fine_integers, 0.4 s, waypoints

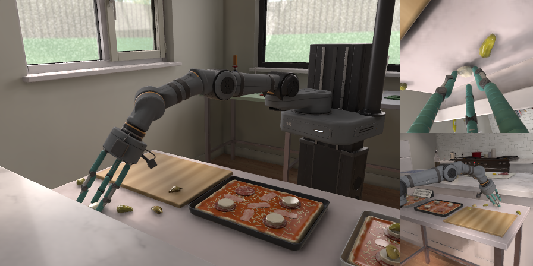R 909 -33 26, 59 -6 -81, -32 90 -29, 46. Base. Camera 1102 749 421, -54 -79 -28, -82 57 -2
90870,-3285,2555,-5354,24733,-2520,4606,0,0,0

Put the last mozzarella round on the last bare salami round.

89969,-2741,5470,-5329,24687,-2585,4591,-11,37,-1
